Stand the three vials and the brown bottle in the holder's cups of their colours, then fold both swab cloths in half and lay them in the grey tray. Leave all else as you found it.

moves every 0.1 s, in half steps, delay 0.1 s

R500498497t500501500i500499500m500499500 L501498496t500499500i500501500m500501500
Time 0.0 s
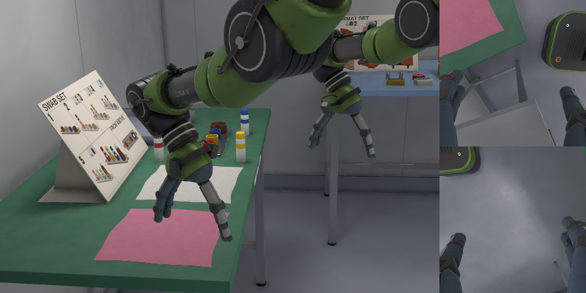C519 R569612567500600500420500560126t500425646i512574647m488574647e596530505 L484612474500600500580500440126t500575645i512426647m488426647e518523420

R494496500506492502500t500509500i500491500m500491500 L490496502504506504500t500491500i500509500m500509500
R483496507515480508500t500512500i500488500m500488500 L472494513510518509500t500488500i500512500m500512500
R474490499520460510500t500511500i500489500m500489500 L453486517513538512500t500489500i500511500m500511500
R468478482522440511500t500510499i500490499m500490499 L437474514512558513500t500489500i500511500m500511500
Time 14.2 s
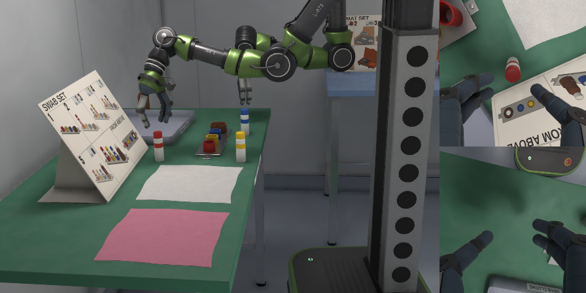C519 R516625749500600500516500401053t500464645i512535646m488535646e602589746 L446616652500600500436500423047t500532646i512468647m488468647e541574646

L504534493t500495500i500506500m500506500
L503540497t500495500i500505500m500505500
L501540499t500494500i500506500m500506500
L503532500t500494500i500506500m500506500
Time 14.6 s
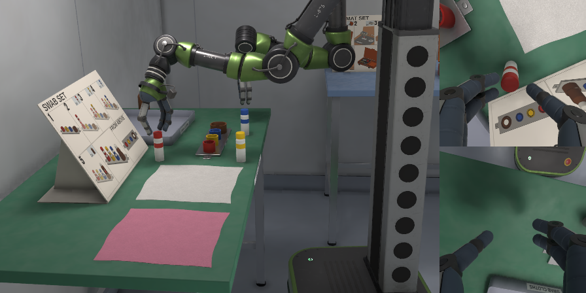C519 R516625749500600500516500401053t500464645i512535646m488535646e602589746 L447622650500600500436500423035t500526646i512474647m488474647e542575645

L503520500t500494500i500506500m500506500
Lt500494500i500506500m500506500
Lt500494500i500506500m500506500
Lt500494500i500506500m500506500
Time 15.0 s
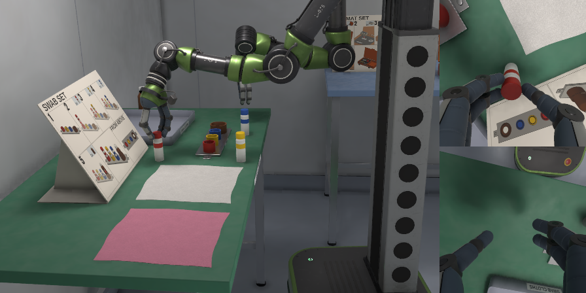C519 R516625749500600500516500401053t500464645i512535646m488535646e602589746 L447625650500600500436500423020t500519646i512482647m488482647e542575645

Lt500497499i500503499m500503499
L501496499t500492496i500506497m500506497
L501478499t500487494i500510496m500509496
L507454501500502500500t500487494i500510496m500510496
L538436515500514500500i500511496m500511496
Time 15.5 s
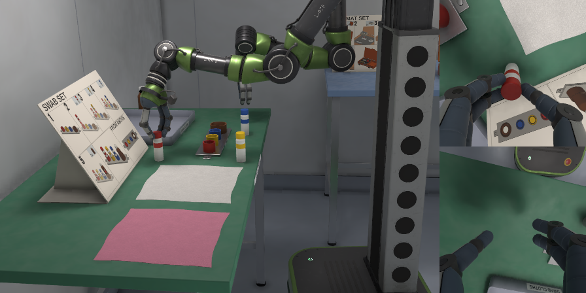C519 R516625749500600500516500401053t500464645i512535646m488535646e602589746 L447625650500600500436500423018t500518645i512482647m488482647e542575645

L574432531499530499500t500488496
L610442547499544499500
L631454555500552500500
L638468555500556500500
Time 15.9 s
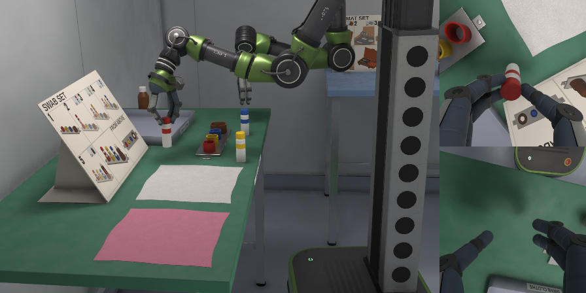C519 R516625749500600500516500401053t500464645i512535646m488535646e602589746 L459613656500600500424500435018t500517645i512483647m488483647e556582645

L634478554500554500500
L608492545499544499500
L577504534500532497500
L542508519501518499500
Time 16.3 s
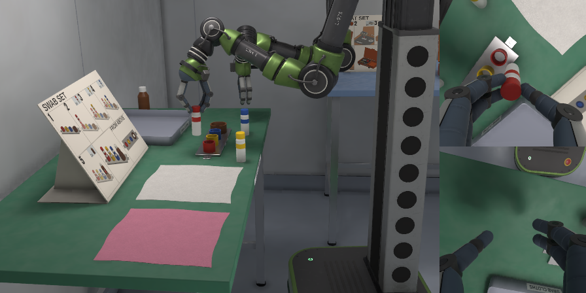C519 R516625749500600500516500401053t500464645i512535646m488535646e602589746 L478610664499600499409499458018t500517645i512483647m488483647e570587643

hold
hold
L503500500
hold
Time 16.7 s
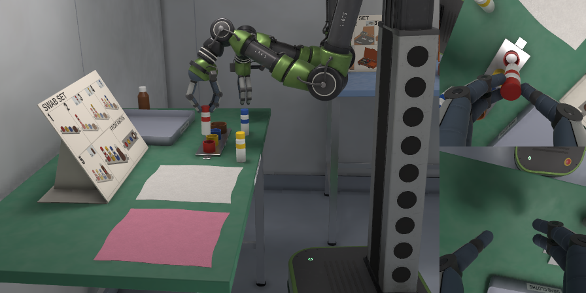C519 R516625749500600500516500401053t500464645i512535646m488535646e602589746 L484611666500600500406500466018t500517645i512483647m488483647e574588642

L504500498
L506506490500500497500
L509512484501500496500
L510518482
L508520485500500497500
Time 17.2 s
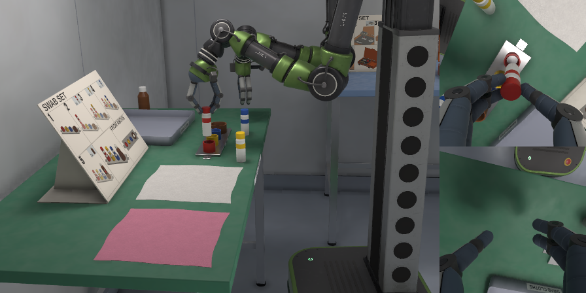C519 R516625749500600500516500401053t500464645i512535646m488535646e602589746 L484612665501600500406501466018t500517645i512483647m488483647e575588641

L506526490
L504532496
L503538500
L503542500
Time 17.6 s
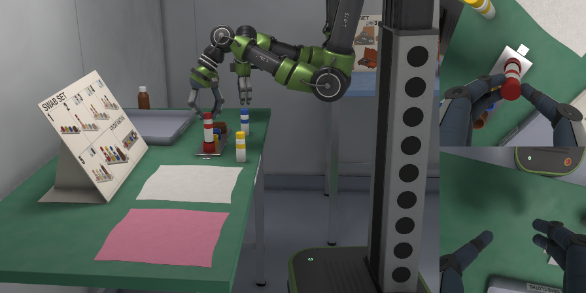C519 R516625749500600500516500401053t500464645i512535646m488535646e602589746 L485616663502600500406502465018t500517645i512483647m488483647e577588640

L501538499
L501528499
L501516499
hold
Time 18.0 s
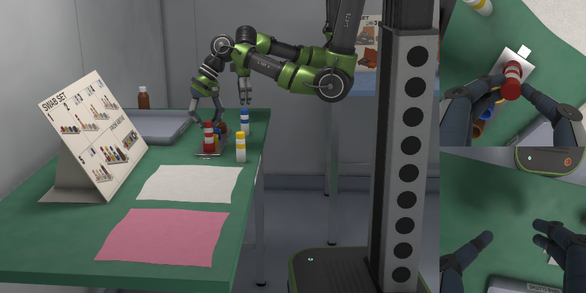C519 R516625749500600500516500401053t500464645i512535646m488535646e602589746 L485623663503600500406502465018t500517645i512483647m488483647e578589639

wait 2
L501500501t500494498i500506498m500505498
L501498501t500499500i500501500m500501500
Lt500502500i500499500m500499500
L503492500t500503500i500497500m500497500
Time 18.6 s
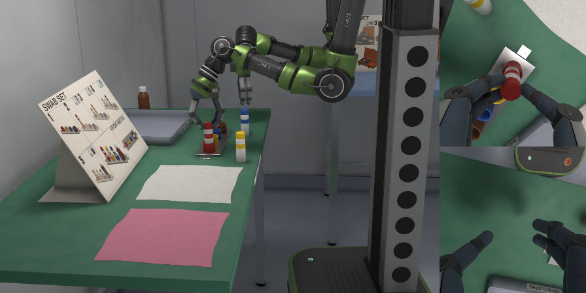C519 R516625749500600500516500401053t500464645i512535646m488535646e602589746 L485624663502600500406502465019t500518645i512482647m488482647e579589639

L503470500t500503500i500496500m500496500
L508446494500498500500t500508500i500492500m500492500
L538438467500484500500t500515500i500485500m500485500
L575450433500468503500
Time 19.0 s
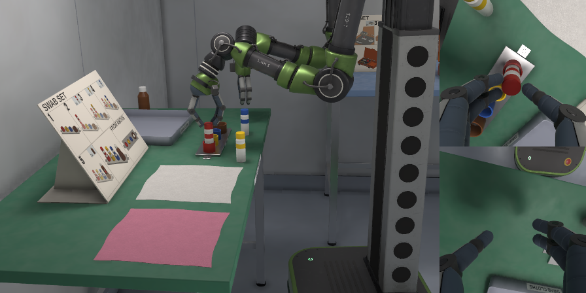C519 R516625749500600500516500401053t500464645i512535646m488535646e602589746 L486618663502600500406502465031t500525645i512476647m488476647e578589639

L606472407500454503500
L617492398499450501500m500497500
L600508412499458501500
L573518436499468501500t500501500
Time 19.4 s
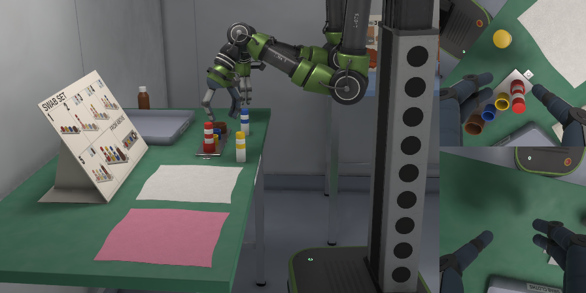C519 R516625749500600500516500401053t500464645i512535646m488535646e602589746 L502614648501600501418501442053t500535645i512465647m488465647e595590633

L539518465
L516510485499492499500
hold
L503500500
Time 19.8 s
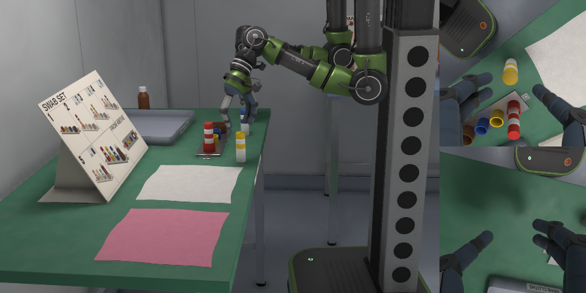C519 R516625749500600500516500401053t500464645i512535646m488535646e602589746 L509616642500600500425500434054t500536645i512465647m488465647e601589632

hold
L503502500t500496500i500504500m500504500
L503512500t500495500i500505500m500505500
L501526501499500501500t500495500i500505500m500505500
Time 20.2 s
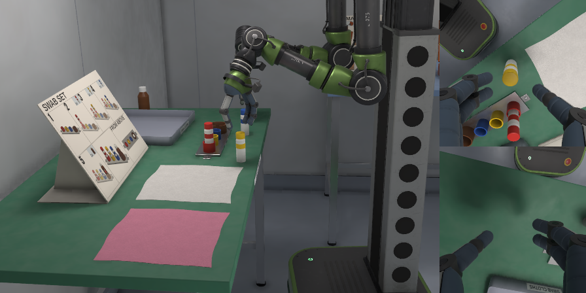C519 R516625749500600500516500401053t500464645i512535646m488535646e602589746 L509616642500600500425500434051t500534645i512466647m488467647e601589632

L501536501t500495500i500505500m500505500
L500540500t500495500i500506500m500505500
L503536500t500495500i500506500m500506500
L503528500t500495500i500506500m500506500
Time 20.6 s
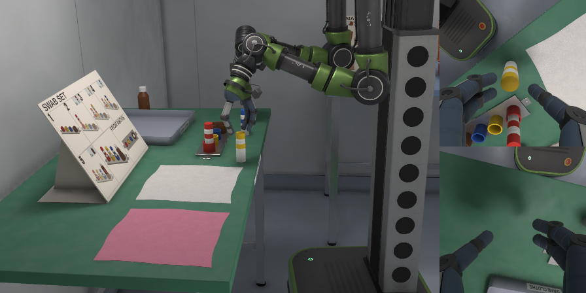C519 R516625749500600500516500401053t500464645i512535646m488535646e602589746 L509622642500600499425500434040t500529645i512472647m488472647e602589631

L503516500t500495500i500506500m500506500
Lt500495500i500506500m500506500
L501502499t500495500i500506500m500506500
Lt500495500i500506500m500506500
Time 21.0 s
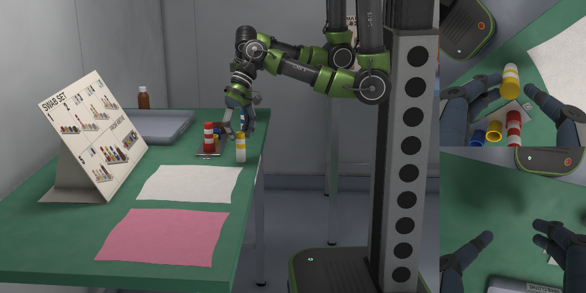C519 R516625749500600500516500401053t500464645i512535646m488535646e602589746 L509625642500600499425500434027t500523645i512479647m488479647e603589631

Lt500495500i500506500m500506500
Lt500499500i500501500m500501500
Lt500495498i500504498m500504498
L503496500t500490496i500508497m500508497
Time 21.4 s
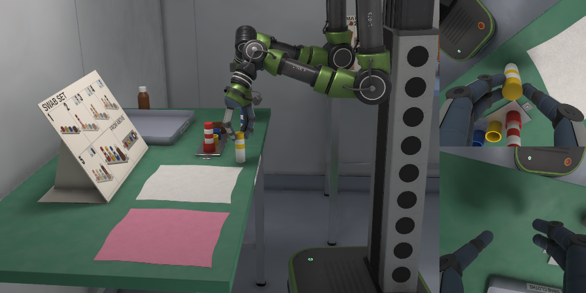C519 R516625749500600500516500401053t500464645i512535646m488535646e602589746 L509626642500600499425500434020t500520646i512482647m488483647e604589631

L503478500t500487495i500511496m500510496
L500456506500502500500
L495438533500514500500i500511496m500511496
L490434566500528500500
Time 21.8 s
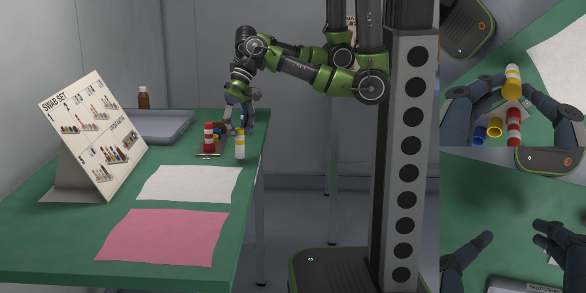C519 R516625749500600500516500401053t500464645i512535646m488535646e602589746 L509620643500600499423500436018t500518645i512483647m488484647e602589631

L483442603500542500500
L478454625500552500500
L466464635501556499500
L450470632501554499500
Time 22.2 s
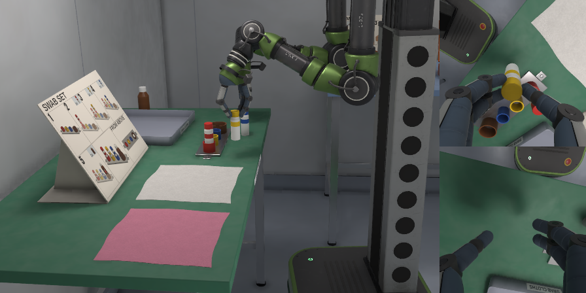C519 R516625749500600500516500401053t500464645i512535646m488535646e602589746 L505611662500600499409500459017t500518645i512483647m488484647e592590634

L426478611503542500500
L409488582501530501500
L417504552501516501500
L438514528501508501500
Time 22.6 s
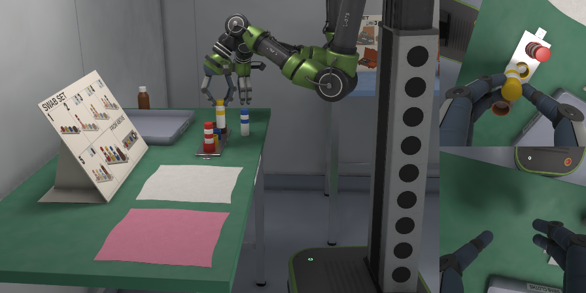C519 R516625749500600500516500401053t500464645i512535646m488535646e602589746 L493609677500600499402500478017t500518645i512483647m488484647e580589641

L468514512
L487506502501502501500
hold
hold
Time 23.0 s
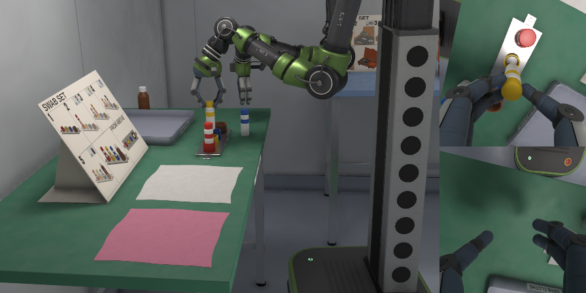C519 R516625749500600500516500401053t500464645i512535646m488535646e602589746 L487611680500600500402500481017t500518645i512483647m488484647e574587645

hold
L504508496
L505514491
L506518490499500499500
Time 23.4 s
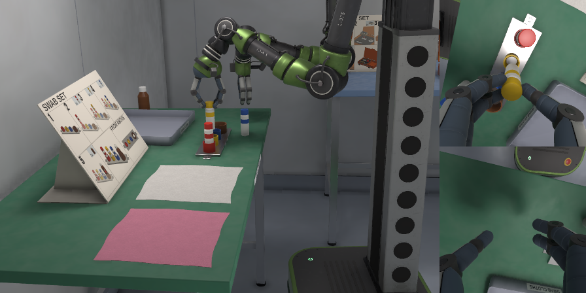C519 R516625749500600500516500401053t500464645i512535646m488535646e602589746 L487612680500600500402500481017t500518645i512483647m488484647e575588644

L506520490
L504526493
L504534496
L501538499
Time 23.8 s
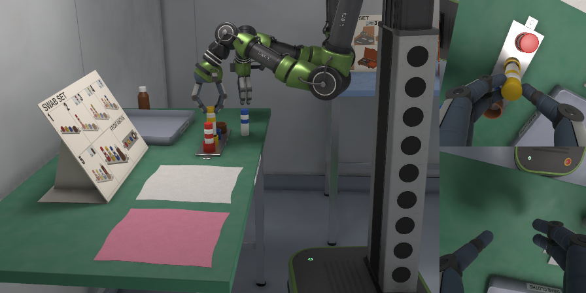C519 R516625749500600500516500401053t500464645i512535646m488535646e602589746 L487617678501600499402500481017t500518645i512483647m488484647e576588643

L503540500
L503536500
L503528500
L501516499
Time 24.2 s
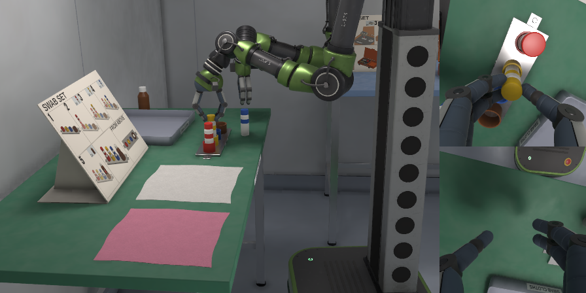C519 R516625749500600500516500401053t500464645i512535646m488535646e602589746 L487623678501600499402501481017t500518645i512483647m488484647e578588642

hold
L501502499
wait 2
R510494482500488500500 L503500500t500494498i500505498m500505498
R523490462500474500500 Lt500501500i500500501m500500501
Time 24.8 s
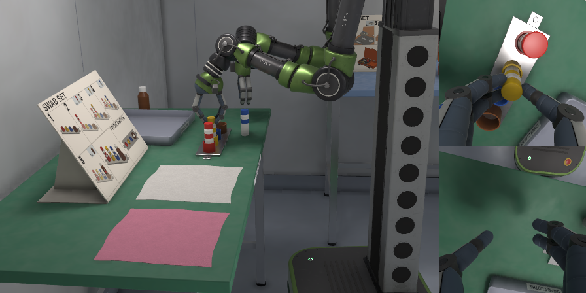C519 R516625749500600500516500401053t500464645i512535646m488535646e602589746 L487624678500600499402500481017t500518645i512483647m488484646e578588642

R536482433500456500500 L503498500t500502500i500499500m500499500
R543476412500440500500 L503494500t500503500i500497500m500497500
R542470398500430500500 L501476499t500503500i500496500m500496500
R533470393500424500500 L502456494500498500500t500508500i500490500m500490500
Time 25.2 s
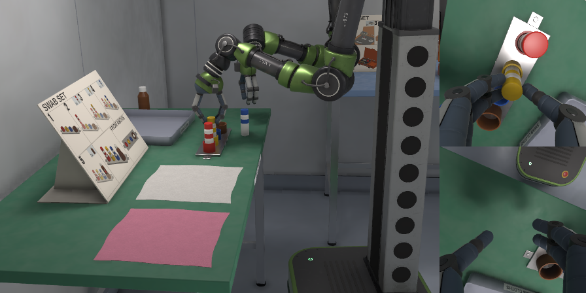C519 R522622737500600501542501409053t500464645i512535646m488535646e608589750 L488624678501600499402500481023t500521645i512481647m488482647e578588642

R514470394499424499500 L512440471500490500500t500511501i500487500m500487500
R492470397499424499500 L526436440500478500500
R467472401497424500500 L541446405500466500500
R451476408497426500500 L552460381500458500500t500502500
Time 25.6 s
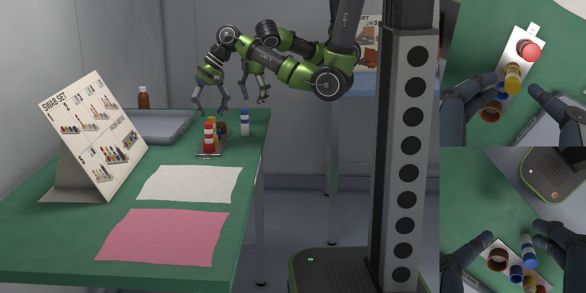C519 R524618722500600501573500432053t500464645i512535646m488535646e607589752 L489615674501600499403500476043t500531646i512470647m488470647e578588642

R449488425497440500500 L559472368500454500500
R460500446499456501500 L558478365500452500500
R478506470499476501500 L557480369500452500500
L554482379500456500500
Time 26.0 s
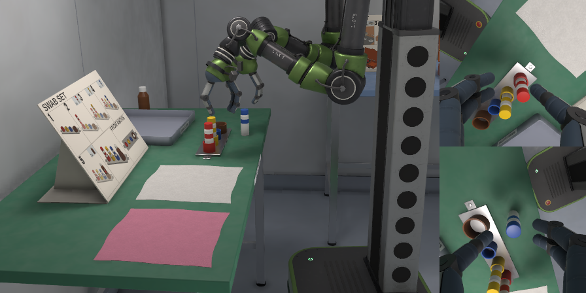C519 R515616707500600500594500466053t500464645i512535646m488535646e598590747 L499609650500600500414500449048t500533646i512468647m488468647e590590635

L544486402499464501500
R500500500500500500500 L531490429497474500500
L519494461497484500500
hold
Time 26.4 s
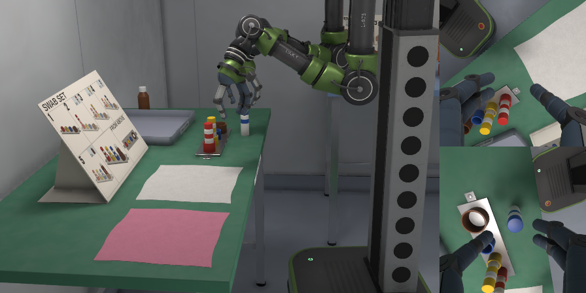C519 R514616706500600500595500469053t500464645i512535646m488535646e598590747 L506607634500600500427500432048t500533646i512468647m488468647e595590634

L504498496
L501498499500500500500
hold
hold
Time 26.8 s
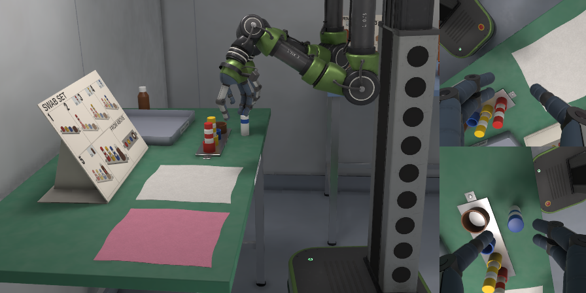C519 R514616706500600500595500469053t500464645i512535646m488535646e598590747 L506606633500600500428500431048t500533646i512468647m488468647e595590634

R506512500t500504500i500496500m500496500
R506524500t500505500i500495500m500495500 L501500501
R506536500
R504538501t500505500i500495500m500495500
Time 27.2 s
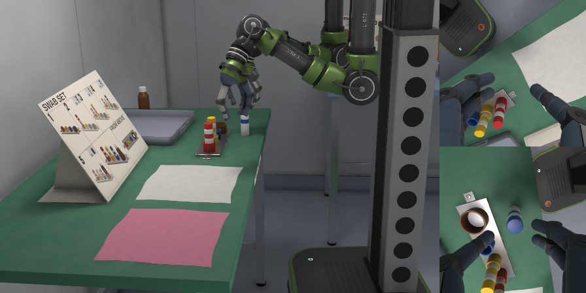C519 R515618706500600500595500469048t500467645i512532646m488532646e598590747 L506606633500600500428500431048t500533646i512468647m488468647e595590634

R504534501t500505500i500495500m500495500
R501528501i500495500m500495500
R501516501t500504500i500495500m500495500
Rt500504500i500496500m500496500
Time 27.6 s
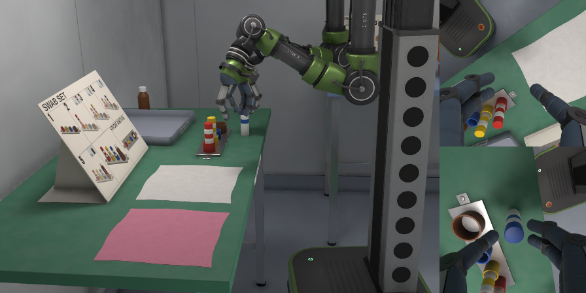C519 R515624706500600500595500469037t500473645i512527646m488527646e600589749 L506607633500600500428500431048t500533646i512468647m488468647e595590634

Rt500504500i500496500m500496500
Rt500504500i500496500m500496500
Rt500504500i500496500m500496500
Rt500504500i500496500m500496500
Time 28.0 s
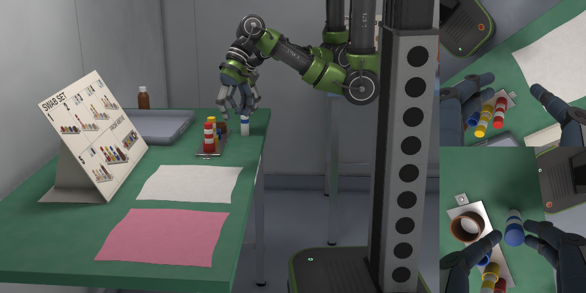C519 R515625706500600500595500469026t500478645i512521646m488521646e600589749 L506607633500600500428500431048t500533646i512468647m488468647e595590634

Rt500504500i500496500m500496500
Rt500504500i500496500m500496500
R501496499t500499500i500499500m500495500
R501474499t500504499i500497499m500497499
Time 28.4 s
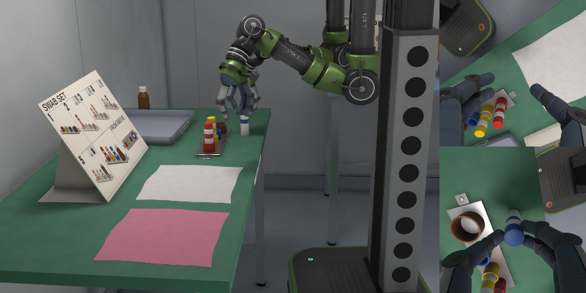C519 R515625706500600500595500469020t500481646i512518647m488518647e600589749 L506607633500600500428500431048t500533646i512468647m488468647e595590634

R496450496499498501500t500509497i500494498m500494498
R463432478499492501500t500512495i500492497m500494497
R427428456500484500500t500509497i500494498m500495498
R393438437500478500500t500509497i500492498m500492498
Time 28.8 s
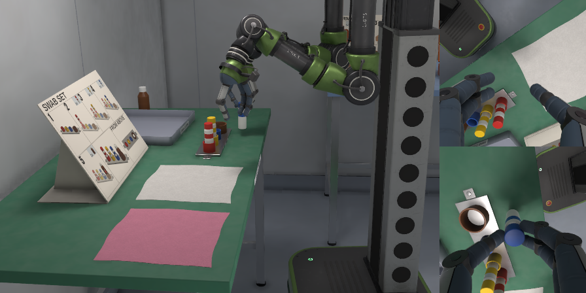C519 R512617704499600500596500471018t500483645i512518646m488518646e598590747 L507606633500600500428500431048t500533646i512468647m488468647e595590634

R378454429500476500500t500509497m500491497
R396476440500480500500i500491497
R425494455500486500500t500511497i500490497m500490497
R460502475t500512496
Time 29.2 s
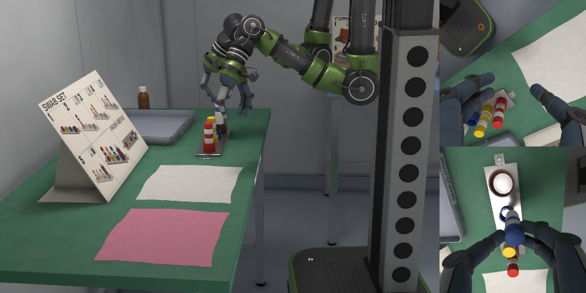C519 R491610692501600500599499484018t500483645i512517646m488517646e576587733 L506607632500600500428500431048t500533646i512468647m488468647e595590634

R485502490499496501500
Rm500490496
hold
hold
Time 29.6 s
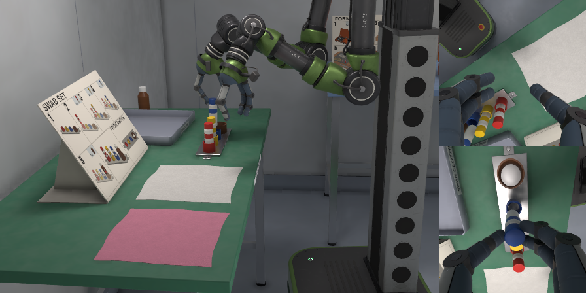C519 R489611691500600500599500486017t500483645i512517647m488517647e574587732 L507607633500600500428500431048t500533646i512468647m488468647e596590634

hold
hold
R503498503
hold
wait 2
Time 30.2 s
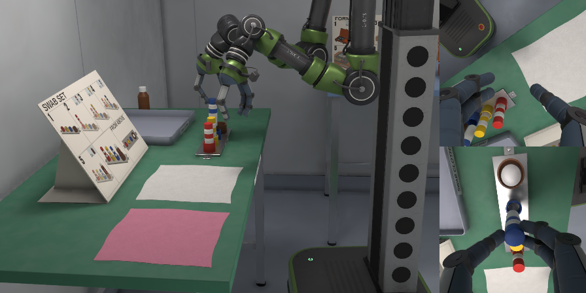C519 R489611691500600500599500486017t500483645i512517647m488517646e574587732 L506607633500600500428500431048t500533646i512468647m488468647e596590634

R502506507501500499500
R503512511504500496500
R505516512504500493500
R503518511
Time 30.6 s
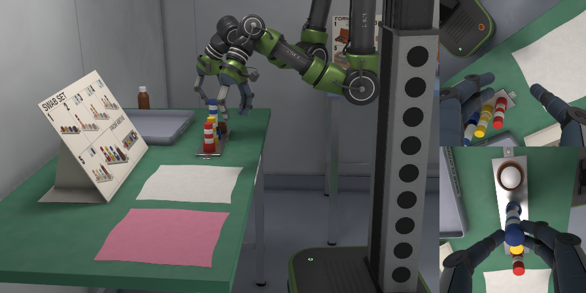C519 R489612692502600501599499486017t500483645i512517647m488517646e574587732 L506607633500600500428500431048t500533646i512468647m488468647e596590634

R502524507
R502532504
R501540501
R501542501
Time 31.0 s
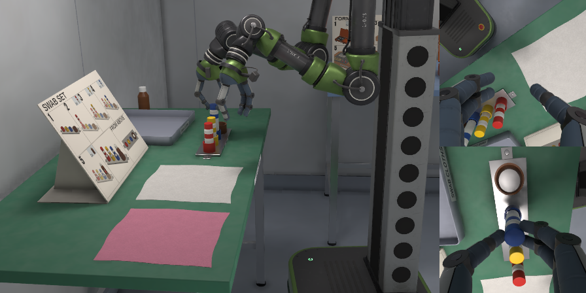C519 R489618693504600502599497486017t500483645i512517647m488517646e575587733 L506607633500600500428500431048t500533646i512468647m488468647e596590634

R501536501
R501528501
hold
hold
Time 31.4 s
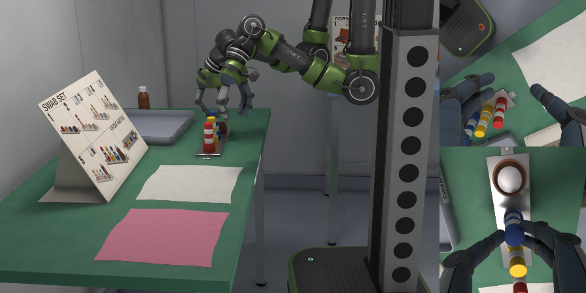C519 R489623693504600502599497486017t500483645i512517647m488517646e576587733 L506607633500600500428500431048t500533646i512468647m488468647e596590634

R503502500
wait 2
R501500501t500506498i500495498m500495498
Rt500499500i500499500m500500501
R501498501t500498500i500501500m500501500
R503492500t500497500i500503500m500502500
R503474500t500497500i500504500m500504500
